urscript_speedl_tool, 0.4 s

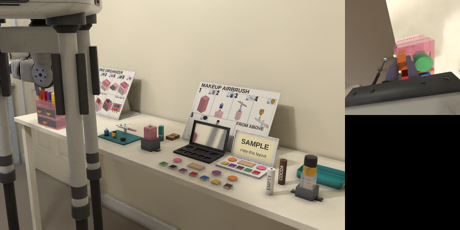R -710 383 1824, 1 100 0, 60 -1 80, 20. Base. Camera 1364, 0 27 96, 100 -1 0

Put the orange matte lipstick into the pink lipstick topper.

speedl(in_tool([0.000, 0.000, 0.000, 0.00, 0.00, 0.00]), a=5)
rq_move(178)
set_base([0.000, 0.000, 0.000])
